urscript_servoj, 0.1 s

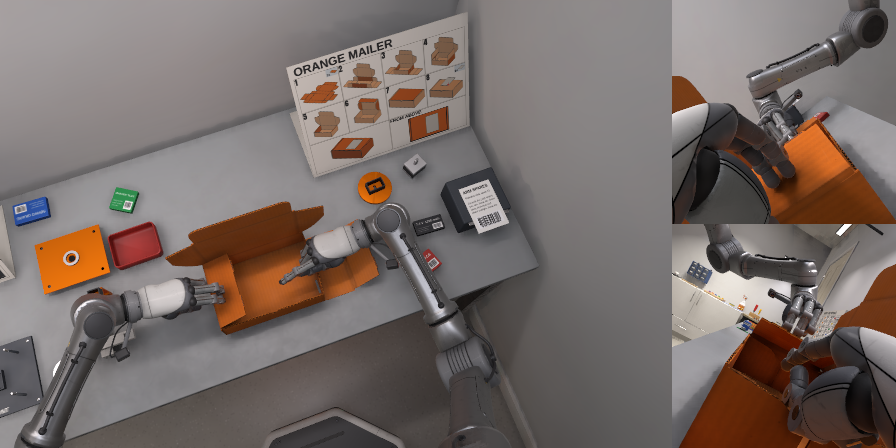R joints 19 23 -5 86 97 -86 -68, 553 -144 820, -10 59 -80, 10 80 59, 0, tips 27 85 102, 31 119 131, 6 44 69, -11 40 63. L joints 30 41 -36 100 107 -57 -62, 555 80 870, -1 -50 -86, 2 86 -50, 50, tips 13 -17 134, 25 -83 135, 7 -83 135, -11 -44 71. Torso joints 769. Base. Camera 241 -100 2099, 30 -11 -95, -34 -94 0
servoj([0.3397, 0.3977, -0.0927, 1.4974, 1.6922, -1.4993, -1.1790]) # right
rq_move(255) # right
set_thumb([0.027, 0.085, 0.102]) # right
set_index([0.031, 0.119, 0.131]) # right
set_middle([0.006, 0.044, 0.069]) # right
set_ring([-0.011, 0.040, 0.063]) # right
servoj([0.5294, 0.7151, -0.6224, 1.7397, 1.8678, -0.9986, -1.0902]) # left
rq_move(133) # left
set_thumb([0.013, -0.017, 0.134]) # left
set_index([0.025, -0.083, 0.135]) # left
set_middle([0.007, -0.083, 0.135]) # left
set_ring([-0.011, -0.044, 0.071]) # left
set_torso([0.769])
set_base([0.000, 0.000, 0.0000])

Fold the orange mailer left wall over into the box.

servoj([0.3417, 0.3900, -0.0933, 1.4657, 1.6980, -1.5038, -1.1928]) # right
set_thumb([0.026, 0.081, 0.107]) # right
set_index([0.031, 0.119, 0.132]) # right
set_middle([0.006, 0.043, 0.069]) # right
set_ring([-0.011, 0.040, 0.064]) # right
servoj([0.5953, 0.7102, -0.7371, 1.7874, 1.7206, -0.9391, -0.9432]) # left
rq_move(158) # left
set_thumb([0.014, -0.025, 0.134]) # left
set_index([0.025, -0.077, 0.135]) # left
set_middle([0.007, -0.078, 0.135]) # left
set_base([0.000, 0.000, 0.0001])
